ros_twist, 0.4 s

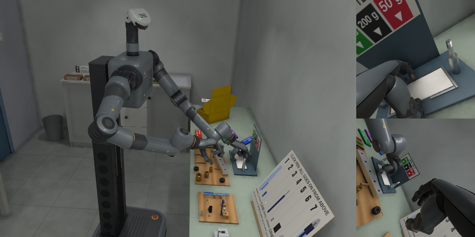R 517 -241 175, 52 -3 -85, 67 63 39, 42, tips 16 18 124, 26 76 124, 6 76 124, -13 40 67. L 669 30 6, 6 -9 -99, -97 -23 -3, 26, tips 17 -17 108, 27 -75 109, 6 -44 65, -13 -42 58. Base. Camera 489 -1420 897, -12 90 -41, 99 15 4

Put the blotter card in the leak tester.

right_twist: {linear: {x: 0.000, y: 0.000, z: 0.000}, angular: {x: 0.00, y: 0.00, z: 0.00}}
right_gripper: {position: 0.042}
right_thumb: {thumb_x: 0.000, thumb_y: 0.000, thumb_z: 0.000}
right_index: {index_x: 0.000, index_y: 0.000, index_z: 0.000}
right_middle: {middle_x: 0.000, middle_y: 0.000, middle_z: 0.000}
right_ring: {ring_x: 0.000, ring_y: 0.000, ring_z: 0.000}
left_twist: {linear: {x: 0.000, y: 0.000, z: 0.002}, angular: {x: 0.00, y: 0.00, z: 0.00}}
left_gripper: {position: 0.029}
left_thumb: {thumb_x: -0.003, thumb_y: 0.014, thumb_z: 0.001}
left_index: {index_x: 0.001, index_y: -0.015, index_z: 0.003}
left_middle: {middle_x: 0.000, middle_y: 0.000, middle_z: 0.000}
left_ring: {ring_x: 0.000, ring_y: 0.000, ring_z: 0.000}
cmd_vel: {linear: {x: 0.000, y: 0.000}, angular: {z: 0.000}}
